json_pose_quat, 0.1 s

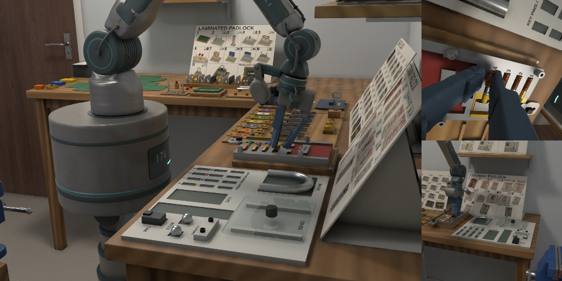R 514 -59 58, -23 0 -97, -97 -1 23, 13. Base. Camera 748 -1232 423, -32 90 -29, 95 32 -3
{"arm": {"position": [0.514, -0.059, 0.058], "rotation": [0.080, 0.706, -0.699, -0.080], "gripper": 0.013}, "base": [0.000, 0.000, 0.000]}

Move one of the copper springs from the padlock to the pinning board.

{"arm": {"position": [0.518, -0.059, 0.057], "rotation": [0.049, 0.709, -0.702, -0.049]}}
